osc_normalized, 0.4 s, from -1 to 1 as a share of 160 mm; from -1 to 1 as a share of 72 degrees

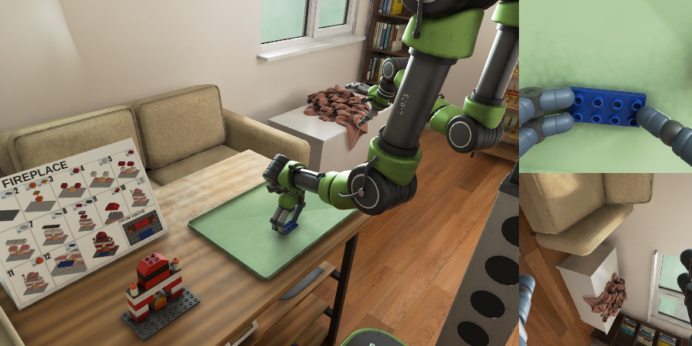R 537 -410 270, 84 -23 -50, 50 -4 86, 126, tips 0 -75 146, 12 74 147, -12 74 147. L 434 77 11, 0 1 -100, 8 -100 -1, 50, tips 0 34 131, 12 -33 131, -12 -33 131. Base. Camera -146 858 751, 58 -64 -50, -72 -69 4

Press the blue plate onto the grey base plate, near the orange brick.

[0.002, 0.000, -0.001, 0.000, 0.000, 0.000, -1.00, 0.000, 0.000, 0.000, 0.000, 0.000, 0.000, 0.000, 0.000, 0.000, 0.007, -0.004, 0.021, 0.000, 0.000, 0.000, 0.47, 0.000, 0.000, -0.002, 0.000, 0.015, -0.011, 0.000, 0.026, -0.015, 0.000, 0.000, 0.000]
